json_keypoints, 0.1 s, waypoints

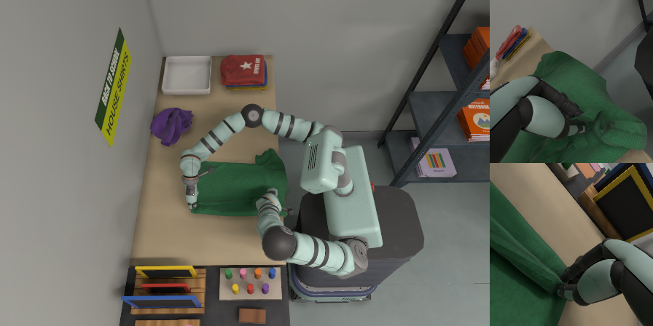R 666 -54 822, 5 0 -100, 8 100 0, 0, tips 12 31 105, 18 43 105, 4 42 105. L 345 -57 825, -9 1 -100, 5 100 0, 2, tips 12 -32 105, 19 -45 106, 3 -48 104. Base. Camera 450 542 2129, 1 -52 -86, -100 1 -1
{"right": {"points": [660.3, -53.9, 941.8, 665.5, -63.9, 822.0, 667.1, -43.9, 822.0], "thumb": [12.4, 31.5, 104.6], "index": [17.9, 43.1, 105.4], "middle": [4.4, 42.4, 105.5]}, "left": {"points": [356.2, -57.7, 944.1, 345.5, -46.2, 824.7, 344.5, -68.0, 824.6], "thumb": [12.3, -32.3, 105.2], "index": [18.9, -45.0, 106.1], "middle": [3.4, -48.3, 104.4]}, "base": [0.0, 0.0, 0.000]}

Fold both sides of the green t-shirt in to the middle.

{"right": {"points": [660.6, -54.0, 942.1, 664.3, -77.1, 822.2, 667.9, -31.3, 822.2], "thumb": [12.4, 18.5, 104.6], "index": [17.9, 61.1, 106.4], "middle": [3.4, 57.4, 105.5]}, "left": {"points": [354.8, -58.6, 944.3, 345.7, -32.2, 824.8, 343.8, -83.4, 824.6], "thumb": [12.3, -16.3, 104.2], "index": [17.9, -63.0, 106.2], "middle": [3.4, -62.3, 105.4]}, "base": [0.1, 0.2, 0.000]}
